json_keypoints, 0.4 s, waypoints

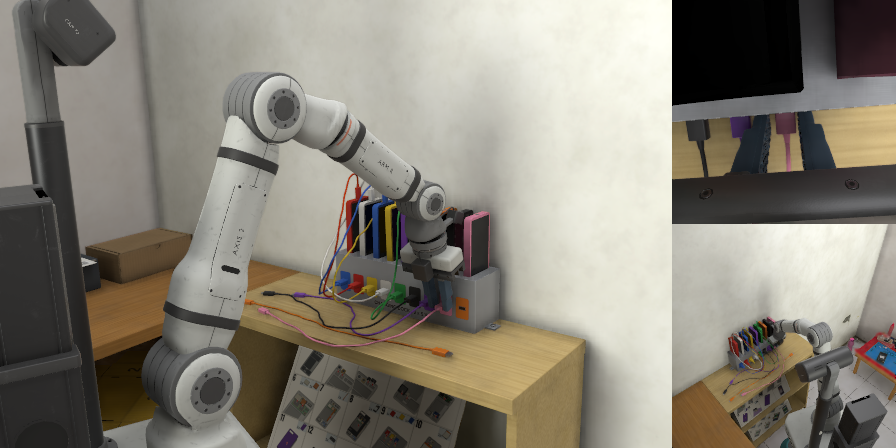R 585 116 57, 27 11 -96, 36 -93 0, 22. Camera -184 -921 532, 45 86 -24, 88 -47 -4
{"arm": {"points": [552.3, 103.4, 171.4, 577.3, 135.7, 56.7, 592.2, 96.6, 56.5]}}

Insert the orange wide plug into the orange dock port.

{"arm": {"points": [537.8, 72.6, 202.8, 565.8, 102.9, 88.0, 576.5, 59.6, 87.8]}}
